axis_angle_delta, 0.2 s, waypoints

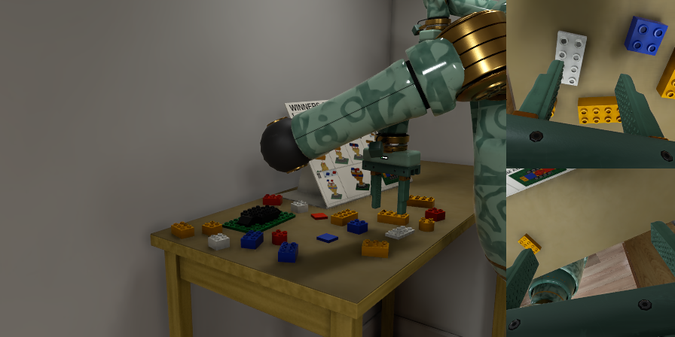R 543 -361 1134, 0 0 -100, 0 -100 0, 110. L 336 96 861, 1 0 -100, 100 9 1, 51. Base. Camera -269 876 1134, 80 -57 -19, -58 -81 -2

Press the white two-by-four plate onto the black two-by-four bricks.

right position: 0.0 0.0 0.0
left position: -2.1 -1.2 -0.6; rotation: -0.47 0.49 -0.73 0.9
base: 0.0 0.0 0.0
